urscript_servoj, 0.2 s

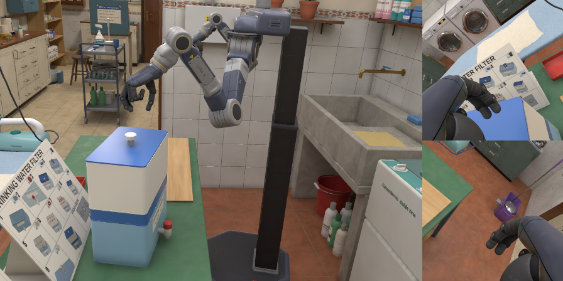R joints 82 59 -48 118 76 -101 -3, 386 -336 400, 0 0 -100, 94 33 0, 53, tips 15 13 124, 24 81 126, 7 81 125, -10 40 66, -21 39 59. L joints 82 55 -25 93 45 -105 -13, 357 583 396, 0 0 -100, -93 -37 -1, 37, tips 15 -21 124, 24 -72 125, 6 -73 125, -10 -40 66, -21 -39 58. Torso joints 745. Base. Camera -23 1652 740, 13 -92 -37, -98 -16 6
servoj([1.4370, 1.0304, -0.8414, 2.0553, 1.3195, -1.7628, -0.0453]) # right
rq_move(114) # right
set_thumb([0.015, 0.013, 0.124]) # right
set_index([0.024, 0.081, 0.126]) # right
set_middle([0.007, 0.081, 0.125]) # right
set_ring([-0.010, 0.040, 0.066]) # right
set_little([-0.021, 0.039, 0.059]) # right
servoj([1.4395, 0.9670, -0.4326, 1.6166, 0.7851, -1.8240, -0.2194]) # left
rq_move(157) # left
set_thumb([0.015, -0.021, 0.124]) # left
set_index([0.024, -0.072, 0.125]) # left
set_middle([0.006, -0.073, 0.125]) # left
set_ring([-0.010, -0.040, 0.066]) # left
set_little([-0.021, -0.039, 0.058]) # left
set_torso([0.745])
set_base([0.000, 0.000, 0.0000])

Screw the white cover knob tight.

rq_move(115) # right
set_index([0.025, 0.081, 0.126]) # right
set_little([-0.021, 0.040, 0.059]) # right
servoj([1.4339, 0.9635, -0.4310, 1.6351, 0.8054, -1.8436, -0.2280]) # left
set_middle([0.006, -0.072, 0.125]) # left
set_ring([-0.010, -0.040, 0.065]) # left
set_little([-0.021, -0.039, 0.059]) # left
set_base([0.000, 0.000, -0.0001])
